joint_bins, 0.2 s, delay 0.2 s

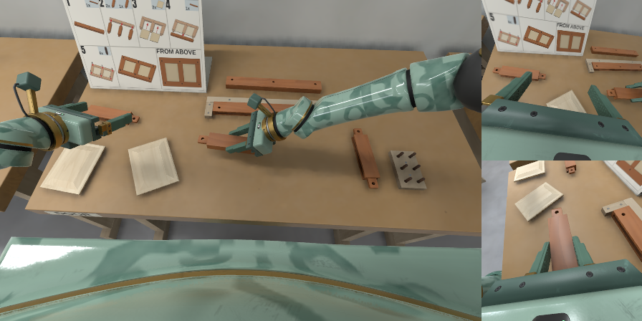R joints 83 20 -128 87 3 8 -112, 437 33 938, 9 77 -63, 99 -13 -1, 41. L joints 36 85 -66 128 15 -36 -97, 438 330 1051, 79 -22 -58, -27 -96 0, 110. Torso joints 452. Base. Camera 99 3 1470, 47 1 -88, 2 -100 0

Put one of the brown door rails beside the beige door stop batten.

128 127 128 127 128 129 128 73 128 127 128 127 129 129 127 255 128 128 128 128
